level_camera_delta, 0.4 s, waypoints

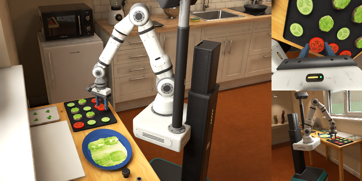R -200 820 1433, 1 100 0, -81 1 58, 52. Base. Camera 870, 0 45 89, 100 1 0

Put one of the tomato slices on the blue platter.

R502496494500500500499 B500500500
